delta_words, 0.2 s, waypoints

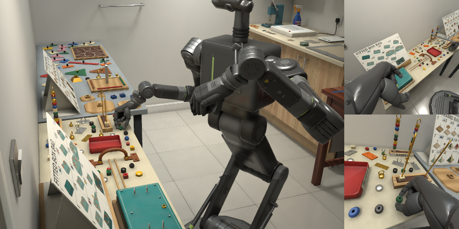R -244 811 1671, -11 92 -38, -96 0 27, 9, tips 15 29 124, 15 63 126, 6 43 75, -10 40 67, -21 39 59. L 105 451 1041, 0 92 39, 100 -2 6, 29, tips 15 -16 124, 15 -78 125, 6 -44 74, -10 -41 66, -22 -39 59. Base. Camera 826, 0 41 91, 100 -1 0

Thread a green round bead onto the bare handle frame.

R up 2 tipaway 0 close 9t500503500i501495499m500500500r500500500l500500501 L right 0 open 1t500500500i500500500m500500500r500500500l500500500 B500500500
